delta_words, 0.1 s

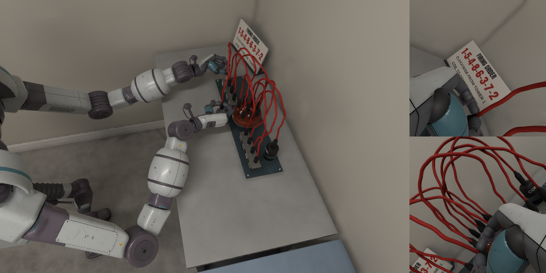R 77 876 721, 27 24 93, 94 13 -31, 0, tips 23 45 133, 27 71 136, 9 56 78. L 124 904 974, 96 24 -17, -15 -12 -98, 0, tips 22 -45 133, 27 -71 136, 9 -56 78. Base. Camera 1835, 0 85 53, 100 0 0

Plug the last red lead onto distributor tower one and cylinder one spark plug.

R right 0 open 1t502507497i501493497m500499500 L left 1 down 5 tipnear 1 tipleft 1 open 1t502493497i501507497m500501500 B500500500
